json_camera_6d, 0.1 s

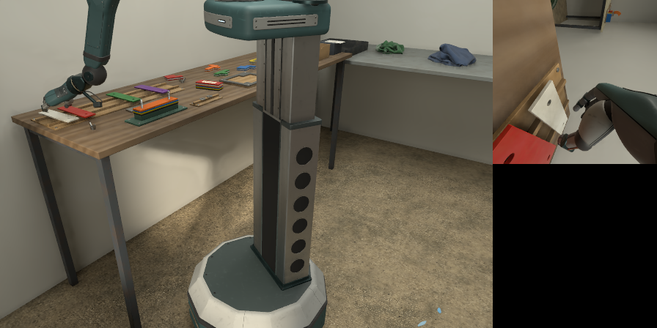R -682 -202 1364, -47 24 85, -81 27 -52, 35, tips 14 12 124, 15 81 125, 6 44 74. Base. Camera 1325, -1 -89 -45
{"arm": {"position": [-0.682, -0.202, 1.364], "rotation": [0.356, 0.933, -0.062, -0.808, 0.273, -0.523], "gripper": 0.035, "thumb": [0.014, 0.012, 0.124], "index": [0.015, 0.081, 0.125], "middle": [0.006, 0.044, 0.074]}, "base": [0.000, 0.000, 0.000]}

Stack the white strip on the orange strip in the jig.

{"arm": {"position": [-0.679, -0.190, 1.370], "rotation": [0.356, 0.933, -0.063, -0.808, 0.273, -0.523], "gripper": 0.035, "thumb": [0.015, 0.012, 0.124], "index": [0.015, 0.082, 0.125], "middle": [0.006, 0.043, 0.074]}, "base": [0.000, 0.000, -0.001]}
